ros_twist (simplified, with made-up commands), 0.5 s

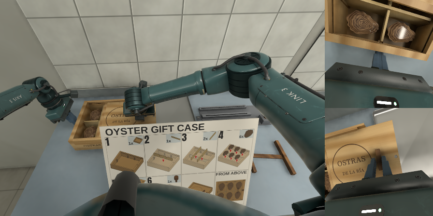R 554 -21 84, 49 -7 -87, -13 -99 0, 17. L 599 270 47, -3 -25 -97, -99 13 -1, 0. Base. Head -12 46. Camera 108 -17 575, 68 -14 -72, -21 -98 0

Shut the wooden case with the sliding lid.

right_twist: {linear: {x: 0.017, y: 0.136, z: 0.000}, angular: {x: -0.01, y: -0.01, z: 0.00}}
right_gripper: {position: 0.017}
left_twist: {linear: {x: 0.000, y: 0.000, z: 0.000}, angular: {x: 0.00, y: 0.00, z: 0.00}}
left_gripper: {position: 0.000}
cmd_vel: {linear: {x: 0.000, y: 0.000}, angular: {z: 0.000}}
head: {pan: 0.00, tilt: 0.00}
